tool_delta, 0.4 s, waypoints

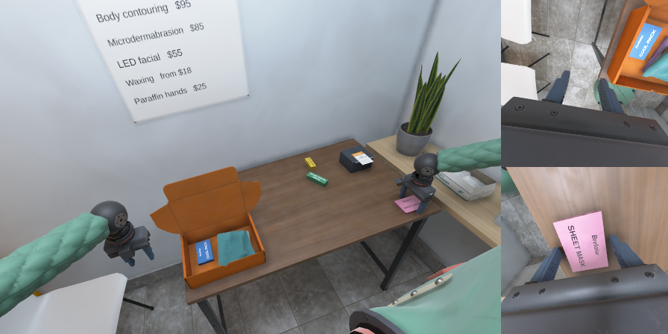R 588 836 678, 0 100 -1, -26 1 96, 84. L -425 660 391, 0 100 0, 96 0 29, 50. Base. Camera 856, -7 64 77, 99 12 0

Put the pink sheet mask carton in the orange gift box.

R499500502500500500496 L500500500 B500500500
